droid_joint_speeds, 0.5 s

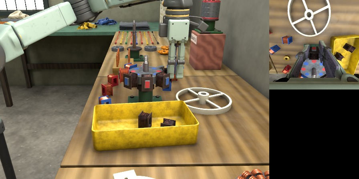R joints -62 106 79 90 74 100 -39, 740 133 114, 0 0 -100, 13 -99 0, 29. Torso joints 561. Base. Camera 708 -534 328, -12 92 -38, 99 12 -1

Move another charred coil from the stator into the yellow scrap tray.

[0.13, 0.00, 0.05, -0.23, 0.04, 0.01, 0.11, 0.83, 0.000, 0.000, 0.000, 0.000]
